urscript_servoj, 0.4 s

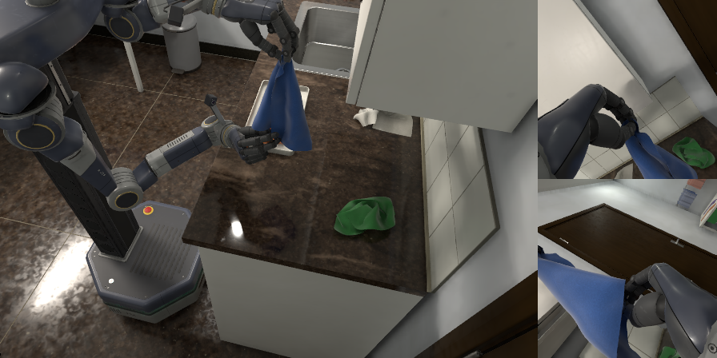R joints -36 23 -7 80 69 76 -2, 553 -46 1141, 92 7 39, 0 -98 20, 0, tips 17 46 121, 24 57 125, 6 54 123, -10 43 56, -22 41 51. L joints 6 112 -63 85 40 -94 63, 558 -40 1353, 57 -3 -82, -82 5 -58, 0, tips 16 -44 122, 23 -54 125, 7 -55 125, -10 -43 56, -22 -42 51. Torso joints 604. Base. Camera 658 -655 1761, -11 61 -79, 97 23 3
servoj([-0.6361, 0.3995, -0.1306, 1.3958, 1.2121, 1.3215, -0.0395]) # right
rq_move(255) # right
set_thumb([0.017, 0.046, 0.121]) # right
set_index([0.024, 0.057, 0.125]) # right
set_middle([0.006, 0.054, 0.123]) # right
set_ring([-0.010, 0.043, 0.056]) # right
set_little([-0.022, 0.041, 0.051]) # right
servoj([0.1077, 1.9575, -1.1024, 1.4761, 0.6957, -1.6448, 1.1003]) # left
rq_move(255) # left
set_thumb([0.016, -0.044, 0.122]) # left
set_index([0.023, -0.054, 0.125]) # left
set_middle([0.007, -0.055, 0.125]) # left
set_ring([-0.010, -0.043, 0.056]) # left
set_little([-0.022, -0.042, 0.051]) # left
set_torso([0.604])
set_base([0.000, 0.000, 0.0000])

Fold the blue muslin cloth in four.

servoj([-0.8830, 0.4054, 0.2112, 1.3957, 1.0875, 1.2357, 0.0062]) # right
set_thumb([0.017, 0.054, 0.118]) # right
set_index([0.022, 0.050, 0.123]) # right
set_middle([0.006, 0.051, 0.122]) # right
set_little([-0.021, 0.041, 0.051]) # right
set_thumb([0.017, -0.053, 0.118]) # left
set_index([0.022, -0.048, 0.122]) # left
set_middle([0.006, -0.049, 0.121]) # left
set_base([0.000, 0.000, -0.0001])
